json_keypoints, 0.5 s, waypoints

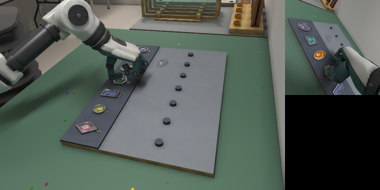R 441 -355 22, 0 -1 -100, 99 -13 0, 19, tips 16 24 104, 17 72 108, 7 44 74, -10 40 66, -22 39 59. Base. Camera 308 -923 380, 23 78 -59, 94 -34 -8
{"arm": {"points": [440.9, -354.2, 141.6, 421.2, -352.4, 21.7, 459.9, -357.5, 21.6], "thumb": [16.0, 23.8, 103.9], "index": [17.0, 71.8, 108.0], "middle": [6.5, 44.0, 73.7], "ring": [-9.7, 40.2, 65.9], "little": [-21.7, 39.2, 59.4]}, "base": [0.0, 0.0, 0.000]}

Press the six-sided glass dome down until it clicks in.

{"arm": {"points": [444.0, -359.5, 151.1, 422.6, -356.2, 31.1, 466.2, -362.9, 31.2], "thumb": [17.1, 20.6, 108.7], "index": [17.0, 70.9, 107.5], "middle": [6.5, 43.7, 73.3], "ring": [-9.7, 40.1, 65.4], "little": [-21.3, 39.4, 58.9]}, "base": [0.1, -0.1, 0.000]}
